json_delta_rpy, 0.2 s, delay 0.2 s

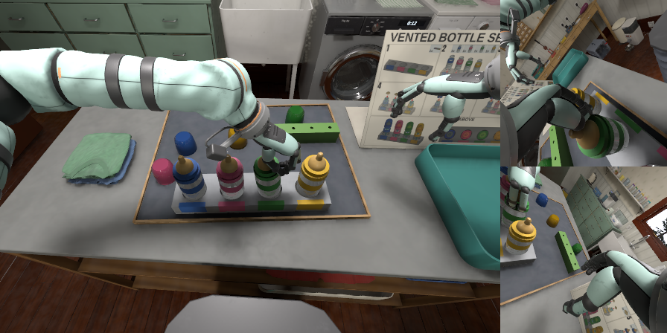R 466 -284 214, 1 0 -100, 82 57 0, 63, tips 12 2 104, 18 77 105, 3 77 105. L 406 -38 137, 4 -3 -100, 5 100 -2, 0, tips 25 -46 95, 18 -44 102, 4 -44 98. Base. Head 3 45. Camera 148 0 492, 59 5 -81, 6 -100 -1

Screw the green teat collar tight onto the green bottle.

{"left": {"position": {"x": -0.7, "y": 0.9, "z": -0.2}, "rotation": {"roll": 0.0, "pitch": 0.4, "yaw": -19.6}, "thumb": {"thumb_x": 0.6, "thumb_y": -1.6, "thumb_z": -0.7}, "index": {"index_x": -0.2, "index_y": 1.0, "index_z": -0.6}}}
